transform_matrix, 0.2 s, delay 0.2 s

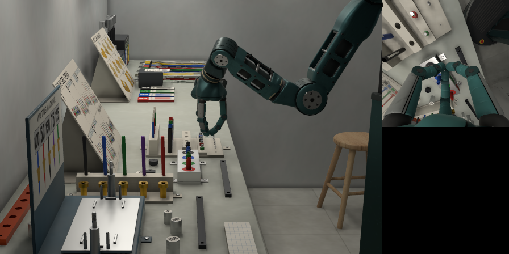R 301 370 99, 1 0 -100, -100 -8 0, 2, tips 0 -9 153, 9 5 152, -8 4 152. Base. Camera -1227 1226 564, 86 -45 -25, -46 -89 1
matrix: 0.075 -0.997 0.005 0.301 -0.997 -0.075 0.000 0.370 0.001 -0.005 -1.000 0.099; gripper: 0.002; thumb: 0.000 -0.009 0.153; index: 0.009 0.005 0.152; middle: -0.008 0.004 0.152
base: 0.000 0.000 0.000

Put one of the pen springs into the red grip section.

matrix: 0.075 -0.997 0.001 0.231 -0.997 -0.075 0.000 0.444 0.000 -0.001 -1.000 0.099; gripper: 0.000; thumb: 0.000 -0.006 0.151; index: 0.004 0.002 0.150; middle: -0.003 0.002 0.150
